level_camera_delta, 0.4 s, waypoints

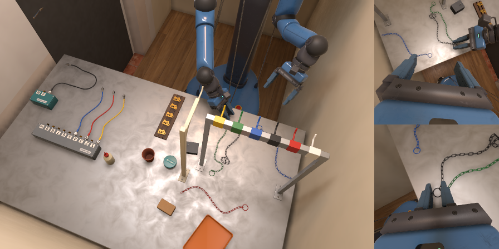R 195 1094 609, 52 74 -43, -64 0 -77, 24. L 363 921 612, -45 82 -36, -62 1 79, 94. Base. Camera 1119, 0 89 46, 100 0 0

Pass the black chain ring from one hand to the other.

R510417502504502481495 L451430493477510519442 B500500500
